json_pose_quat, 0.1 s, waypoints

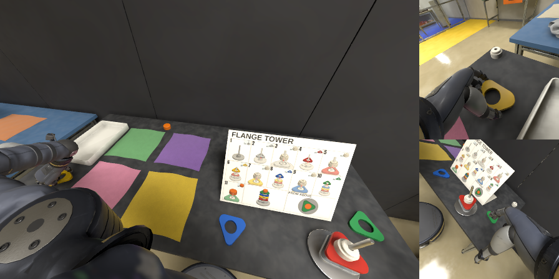R 350 -474 224, -12 12 -99, 71 70 -1, 96, tips 16 -12 123, 24 106 124, 7 106 125, -10 41 66, -22 39 59. L 84 839 17, 6 40 -91, 99 -16 -1, 58, tips 15 3 124, 15 -95 125, 6 -45 63, -10 -42 56, -22 -41 51. Base. Head 30 42. Camera 123 44 585, 64 37 -67, 50 -87 0
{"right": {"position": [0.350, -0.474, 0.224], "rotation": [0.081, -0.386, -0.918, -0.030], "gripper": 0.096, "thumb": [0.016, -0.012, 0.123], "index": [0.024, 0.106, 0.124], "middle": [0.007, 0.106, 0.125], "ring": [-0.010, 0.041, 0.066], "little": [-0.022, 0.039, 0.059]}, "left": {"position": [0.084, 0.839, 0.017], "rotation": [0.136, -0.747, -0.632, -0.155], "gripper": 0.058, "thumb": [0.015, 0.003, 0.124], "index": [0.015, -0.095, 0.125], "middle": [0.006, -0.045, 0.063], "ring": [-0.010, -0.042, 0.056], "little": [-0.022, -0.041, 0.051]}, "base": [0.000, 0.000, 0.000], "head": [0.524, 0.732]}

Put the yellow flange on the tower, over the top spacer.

{"right": {"position": [0.350, -0.475, 0.222], "rotation": [0.079, -0.387, -0.918, -0.033], "thumb": [0.016, -0.013, 0.123], "index": [0.024, 0.107, 0.124], "middle": [0.007, 0.107, 0.125], "ring": [-0.010, 0.040, 0.066]}, "left": {"position": [0.085, 0.836, 0.044], "rotation": [0.137, -0.750, -0.628, -0.156], "gripper": 0.043, "thumb": [0.016, -0.031, 0.123], "index": [0.016, -0.063, 0.124], "little": [-0.021, -0.041, 0.051]}, "head": [0.517, 0.731]}
